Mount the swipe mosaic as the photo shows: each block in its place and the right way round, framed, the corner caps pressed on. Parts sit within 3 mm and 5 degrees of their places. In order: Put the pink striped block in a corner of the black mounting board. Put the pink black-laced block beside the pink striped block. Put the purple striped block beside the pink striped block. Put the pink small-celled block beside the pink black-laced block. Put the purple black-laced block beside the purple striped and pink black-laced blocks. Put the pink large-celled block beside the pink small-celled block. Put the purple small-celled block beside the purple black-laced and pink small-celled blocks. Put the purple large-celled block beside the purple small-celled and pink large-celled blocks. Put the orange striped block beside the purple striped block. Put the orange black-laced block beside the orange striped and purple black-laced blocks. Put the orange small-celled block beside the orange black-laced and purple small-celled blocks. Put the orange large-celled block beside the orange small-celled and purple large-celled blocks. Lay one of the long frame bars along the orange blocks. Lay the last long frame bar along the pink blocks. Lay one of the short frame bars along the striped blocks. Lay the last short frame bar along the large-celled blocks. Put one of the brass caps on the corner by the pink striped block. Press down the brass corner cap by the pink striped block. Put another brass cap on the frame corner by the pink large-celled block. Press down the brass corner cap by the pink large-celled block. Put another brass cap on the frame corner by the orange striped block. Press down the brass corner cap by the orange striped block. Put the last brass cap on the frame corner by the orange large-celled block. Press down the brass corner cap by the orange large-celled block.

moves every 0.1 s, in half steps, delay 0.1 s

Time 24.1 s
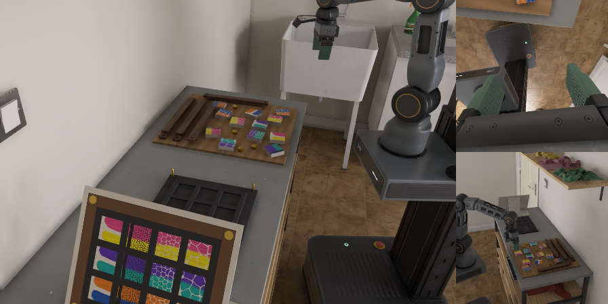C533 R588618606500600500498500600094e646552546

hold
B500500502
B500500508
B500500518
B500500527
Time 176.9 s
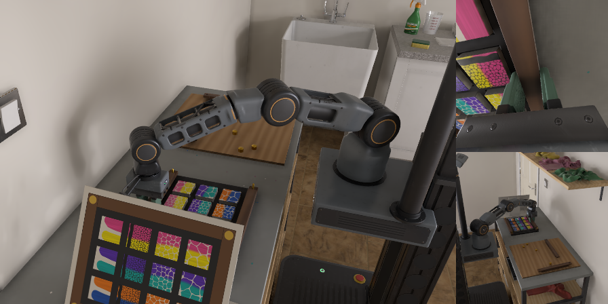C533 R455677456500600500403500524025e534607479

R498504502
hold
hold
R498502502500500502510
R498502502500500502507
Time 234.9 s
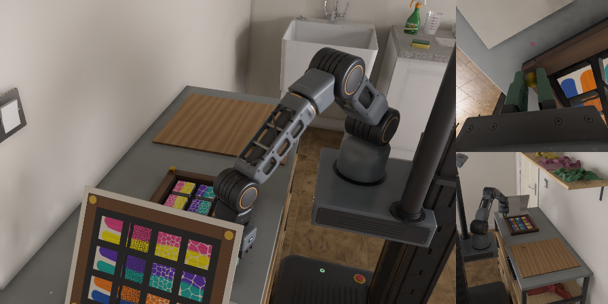C533 R506672405494599491417500556017e562579459

hold
R500502502
hold
R500498500
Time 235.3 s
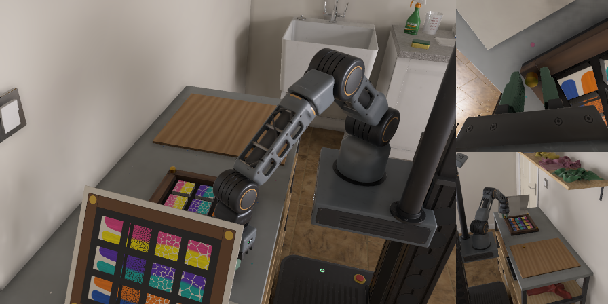C533 R506673405494599491417500556027e562580459

R500484500
R498474498
R490476485
R483488474
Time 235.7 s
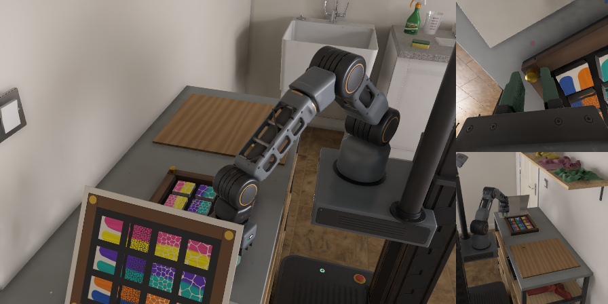C533 R505669405494599491417500556027e562579460

R486498480
hold
hold
R500498500500500500473
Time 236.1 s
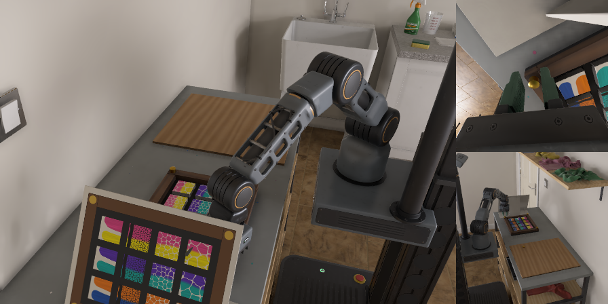C533 R503669401494599491417500556027e561581458

hold
hold
hold
hold
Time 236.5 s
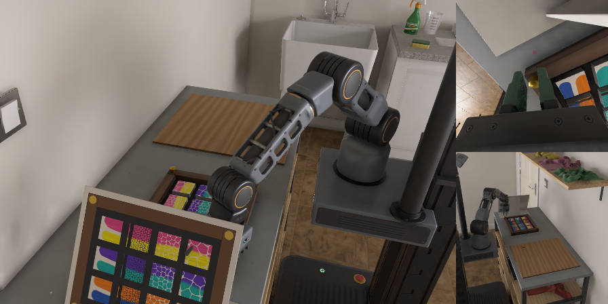C533 R503669401494599491417500556015e561581458

hold
hold
hold
R500502500
R500506500
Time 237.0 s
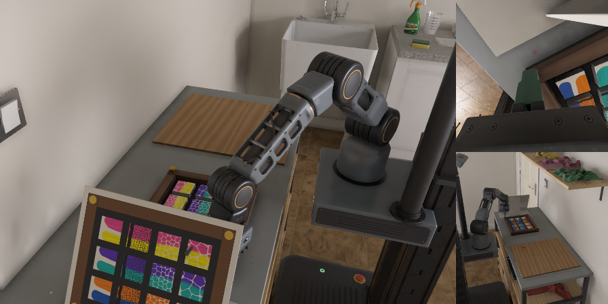C533 R503669401494599491417500556000e561581458

R500510500
R500512502
R500514502
R500520500
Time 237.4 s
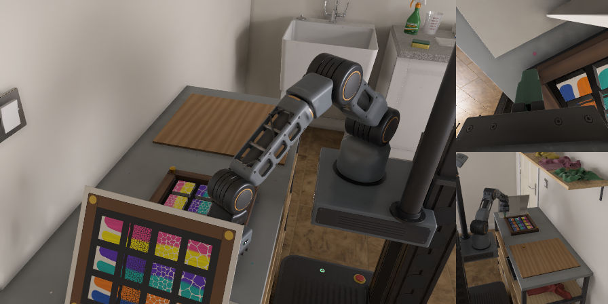C533 R503670401494599491417500556000e561582457

R502528500
R502536502
R502544502
hold
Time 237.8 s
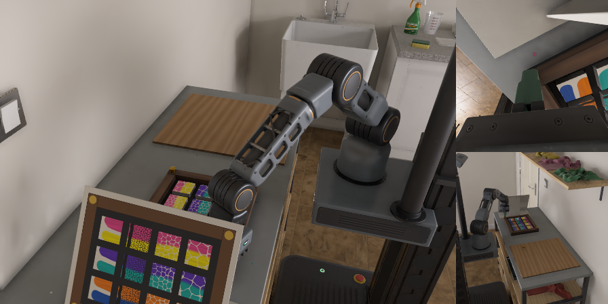C533 R503670401493599490417500556000e561582457

hold
R502524502
R502502502
R502490502
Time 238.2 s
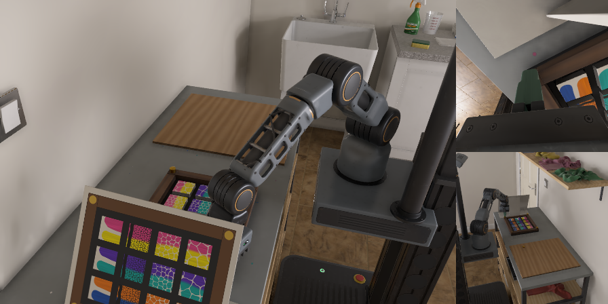C533 R503670401494599491417500556000e561583457

R501480506498500502532
R504472529500502502500
R509470558500504500500
R516476583500510500500
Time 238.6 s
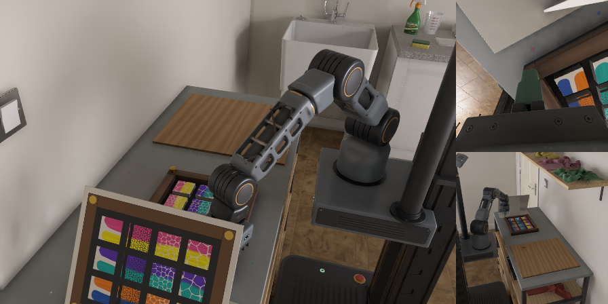C533 R503667404494599491418500557000e562579460

R519482601502516498500
R521486606502518498500
R520490608502520498500
R522492610502522498500
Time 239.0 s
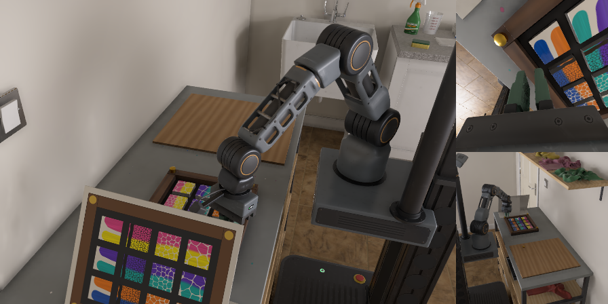C533 R507663424493599492424500565016e568568471

R522494610502522496500
R520496609502522496500
R520498609504524497500
R520500609504524499500
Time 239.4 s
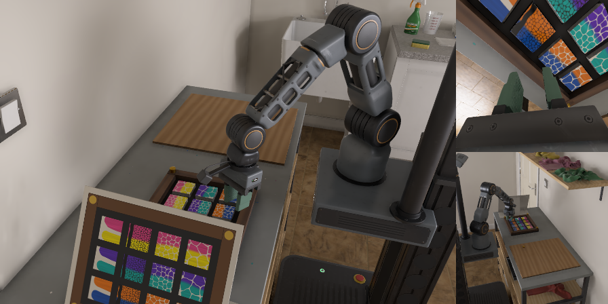C533 R512661448494600494435500576032e574561483

R520500609502522498500
R520502609502522496500
R520502609502522496500
R520504608502522498500
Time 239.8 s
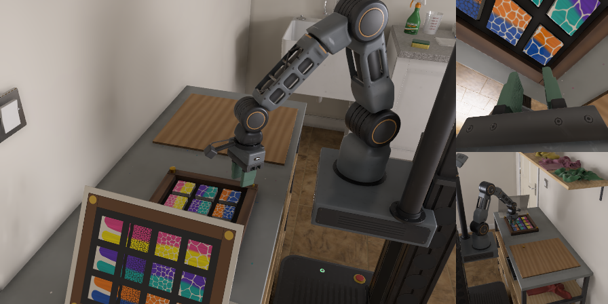C533 R516662472495600497449500586032e580556492

R520506609502522498500
R520506609502522496500
R520508609502522496500
R520510609502522496500
